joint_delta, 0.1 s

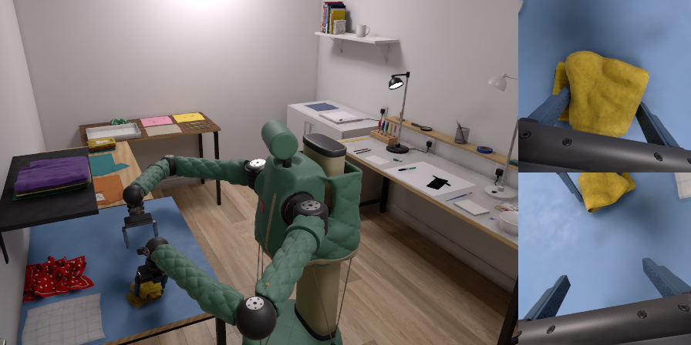R joints 81 53 -77 118 102 -71 -27, 679 -121 97, 0 50 -87, 100 0 -1, 110. L joints 86 47 -89 120 80 -74 -4, 697 98 22, 18 -22 -96, -97 -23 -13, 96. Torso joints 468. Base. Camera 838 1439 1065, -38 -84 -40, -91 41 0

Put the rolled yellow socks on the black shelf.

L499500500500498501500488 B500500500
